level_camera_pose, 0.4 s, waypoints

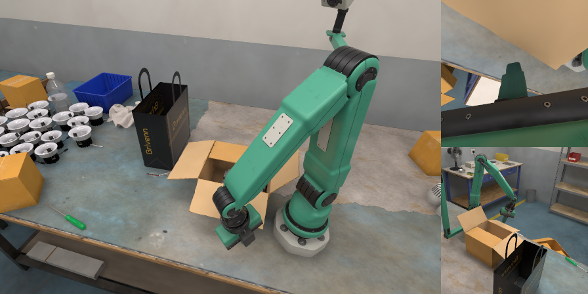R 89 617 349, 28 95 13, 81 -31 50, 0. Camera 1472, 2 63 78, 100 -3 0
R522654337528595513581469550000

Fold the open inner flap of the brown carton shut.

R526659344533594512586465536000
